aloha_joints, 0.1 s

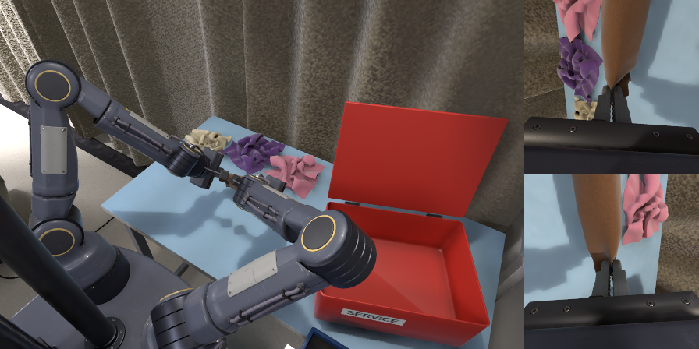R joints 33 36 58 124 -106 51 -1, 497 -154 115, 64 0 -77, 77 1 64, 4. L joints -24 32 6 119 -94 36 16, 494 57 114, 64 0 -77, -77 0 -64, 3. Torso joints 515. Base. Camera -55 -451 868, 58 38 -72, 55 -84 0
[-0.420, 0.552, 0.102, 2.079, -1.642, 0.621, 0.272, 0.03, 0.578, 0.626, 1.004, 2.172, -1.843, 0.891, -0.013, 0.03, 0.515, 0.000, 0.000, 0.000]

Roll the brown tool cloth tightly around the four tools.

[-0.420, 0.552, 0.101, 2.080, -1.645, 0.622, 0.275, 0.01, 0.578, 0.626, 1.004, 2.174, -1.846, 0.891, -0.010, 0.02, 0.515, 0.000, 0.000, 0.000]
